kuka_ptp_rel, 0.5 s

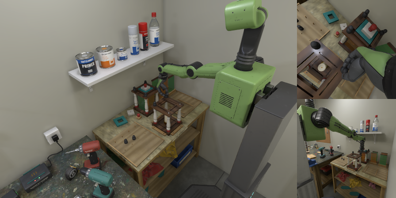R joints 65 0 16 -78 -13, 638 -159 240, -55 -14 -82, 80 18 -57, 21, tips 14 28 124, 24 61 125, 6 66 126, -11 43 56. Torso joints 869. Base. Camera -215 698 1067, 63 -51 -58, -65 -76 -5

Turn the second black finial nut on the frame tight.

PTP_REL {A1 -11.98, A2 2.49, A3 24.66, A4 -13.43, A5 59.37}
GRIP(6.1)
